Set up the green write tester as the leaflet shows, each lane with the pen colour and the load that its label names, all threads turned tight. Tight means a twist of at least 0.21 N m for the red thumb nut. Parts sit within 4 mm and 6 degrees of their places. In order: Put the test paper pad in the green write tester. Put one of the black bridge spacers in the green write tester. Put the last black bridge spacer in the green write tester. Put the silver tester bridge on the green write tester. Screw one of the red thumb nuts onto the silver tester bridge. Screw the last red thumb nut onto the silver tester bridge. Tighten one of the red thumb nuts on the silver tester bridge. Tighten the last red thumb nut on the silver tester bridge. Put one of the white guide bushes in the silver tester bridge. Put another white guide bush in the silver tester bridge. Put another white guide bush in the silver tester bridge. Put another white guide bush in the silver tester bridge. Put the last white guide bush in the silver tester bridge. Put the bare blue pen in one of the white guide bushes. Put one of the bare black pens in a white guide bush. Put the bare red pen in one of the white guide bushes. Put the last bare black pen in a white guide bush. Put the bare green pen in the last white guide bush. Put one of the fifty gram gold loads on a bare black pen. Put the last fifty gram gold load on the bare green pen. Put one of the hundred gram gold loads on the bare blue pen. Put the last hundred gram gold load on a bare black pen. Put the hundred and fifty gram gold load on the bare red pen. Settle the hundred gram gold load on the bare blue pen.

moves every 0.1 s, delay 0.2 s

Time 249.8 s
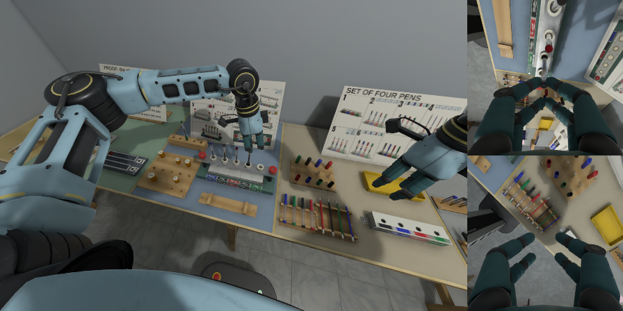C550 R589577294500600500582500558030t519477631i519523631m481524631r481477631e624529226 L518593337525597497507501600004t519508631i519488631m481495630r481506630e431541315 E515550

L499507499
L499504499
hold
hold
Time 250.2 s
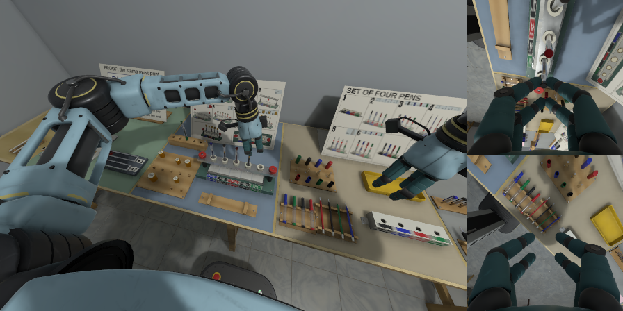C550 R589577294500600500582500558030t519477631i519523631m481524631r481477631e624529226 L518596337525597497507501600004t519508631i519488631m481495630r481506630e431543315 E515550

hold
Lt500494497i500511495m500508496r500492496
Lt500498499i500504499m500503499r500497499
Lt500501500i500499500m500499500r500501500
Lt500503500i500497500m500497500r500503500
Lt500505500i500495500m500495500r500505500
Lt500511499i500490499m500489500r500510500
Lt500509500i500494500m500489501r500510501
